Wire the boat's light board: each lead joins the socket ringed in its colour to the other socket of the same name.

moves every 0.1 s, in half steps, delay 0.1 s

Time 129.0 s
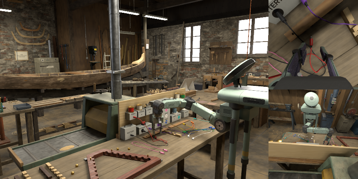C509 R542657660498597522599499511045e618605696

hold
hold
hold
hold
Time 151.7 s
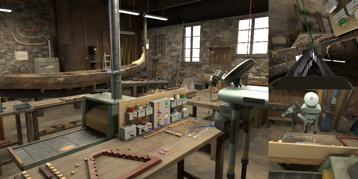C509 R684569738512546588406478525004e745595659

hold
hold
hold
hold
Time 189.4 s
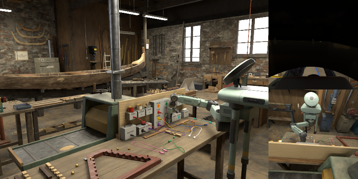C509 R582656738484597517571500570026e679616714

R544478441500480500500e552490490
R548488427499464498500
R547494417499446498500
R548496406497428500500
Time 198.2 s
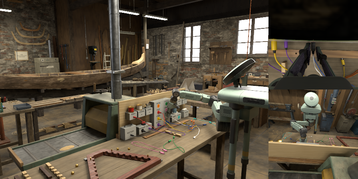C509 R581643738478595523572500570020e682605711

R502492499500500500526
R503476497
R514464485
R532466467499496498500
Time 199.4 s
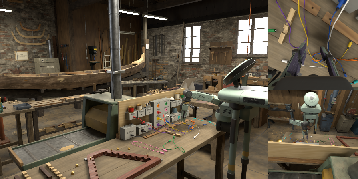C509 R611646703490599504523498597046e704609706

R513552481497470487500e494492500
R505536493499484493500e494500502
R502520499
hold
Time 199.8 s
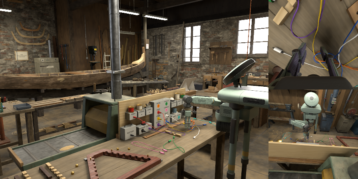C509 R615657697500600501498499600046e705610706

hold
hold
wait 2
R498514501499506498481
R498528501499510498500
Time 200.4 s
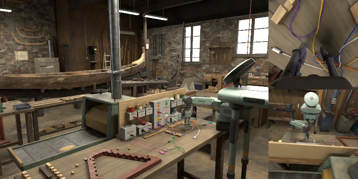C509 R615658697500600501498499600046e704610706

R500540500498512501500
R500542500498510501500
R500534500500506500500
R497520500
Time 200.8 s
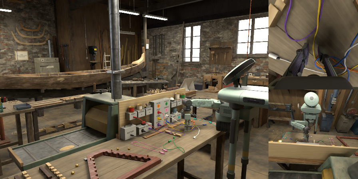C509 R615667698500600499506501600027e705614707

R499508498
hold
hold
R500502500500500500490
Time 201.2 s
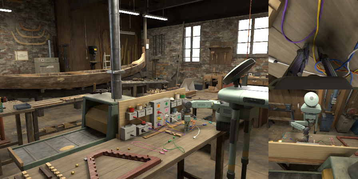C509 R615668697500600500506500600027e705615707

R500502500499500498490
R500502500499500498490e502494499
R500502500500500500476e503492497
hold
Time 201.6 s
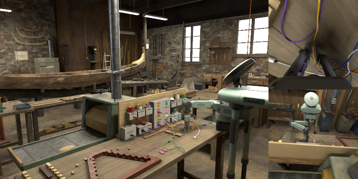C509 R615668698500600500506500600015e704614707

hold
R500500500
hold
hold
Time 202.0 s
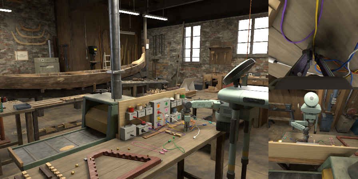C509 R615668697500600500506500600004e705614707

hold
R496478495
R489458491
R477456483
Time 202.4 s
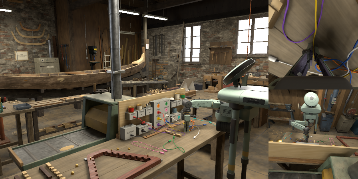C509 R614664697500600500506500600004e704612707

R465466475
R458470470
R456470467e448470508
R454470466e447470506
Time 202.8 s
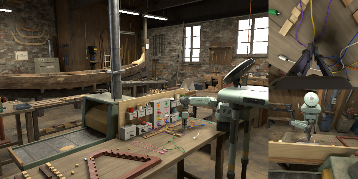C509 R607658691501600500506500600004e696608709

R456470464e449472505
R457470469498504501500
R458470473498508501500
R455470478498514504500
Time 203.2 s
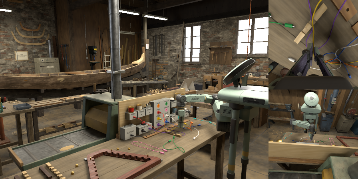C509 R597651684500600500509500600004e683600710

R450466479497520505500
R446462481497526505500
R442460479497530505500e446494502
R441460477497532508500e448496501
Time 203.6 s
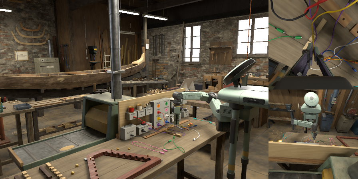C509 R587644680497600498524503597004e675597709

R442462479497532508500e452486494
R442460479498532507500e448492495
R442458479499532508500e442498494
R440460480499532508500e449484486
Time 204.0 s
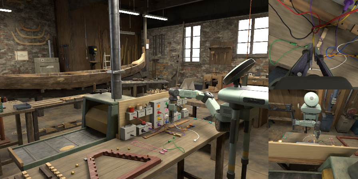C509 R575635675491600497546506589004e664595708

R440460480499532508500e447484485
R439458479499532508500e440492486
R440460480499532508500e443490483
R442460479501532507500e440494480
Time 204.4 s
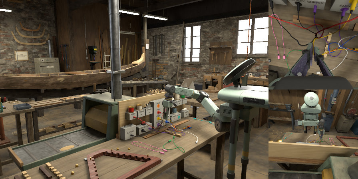C509 R560626671485599500567510574004e649592705

R442460479502532509500e441492477
R446464481501530507500
R450466482501526507500e454484474
R464474486502518506500e462498483
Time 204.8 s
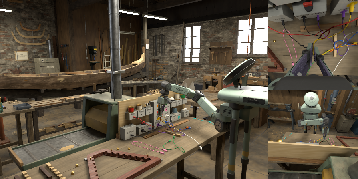C509 R550619667482598504580513559004e640590701

R478484493501512504500e474506491
R490492498e489504496
R497498500e496502498
hold
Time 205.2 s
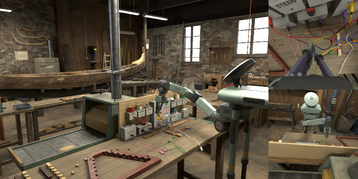C509 R546616666480598506583514553004e634590698

hold
hold
hold
hold
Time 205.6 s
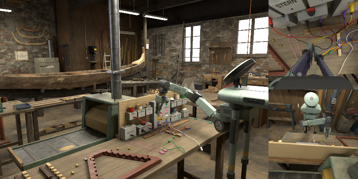C509 R546616666480598506583514553004e634590698

hold
hold
hold
hold
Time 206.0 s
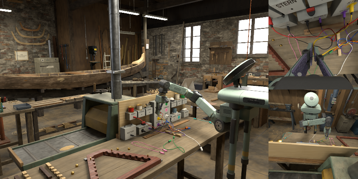C509 R546616666480598506583514553004e634590698

hold
R505494503501502502500
R512488508503502503500
R524478519505504509500
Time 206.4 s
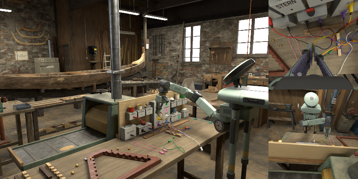C509 R547615666479597507584515553004e635590699

R532468528506506510500
R540460534506506513500
R544458536507506515500
R547456536509508516500
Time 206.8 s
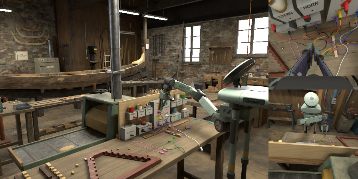C509 R555607673469594513584521550004e647589702

R546458534509508513500e563486509
R543462534509508511500
R541466536509508511500
R541470538508508509500
